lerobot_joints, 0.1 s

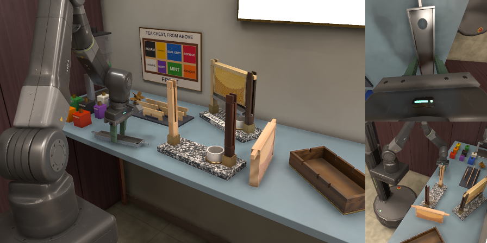R joints -30 45 92 13 41 100, 489 213 20, -3 15 -99, -98 -19 0, 43. Torso joints 428. Camera -254 -661 563, 73 56 -40, 60 -80 -2
{"j1.pos": -30.1, "j2.pos": 44.8, "j3.pos": 92.2, "j4.pos": 12.7, "j5.pos": 40.9, "j6.pos": 99.8, "grip.pos": 39, "t1.pos": 427.9}

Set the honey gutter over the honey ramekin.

{"j1.pos": -28.6, "j2.pos": 41.1, "j3.pos": 92.9, "j4.pos": 12.7, "j5.pos": 44.1, "j6.pos": 99.3, "grip.pos": 30, "t1.pos": 428.0}
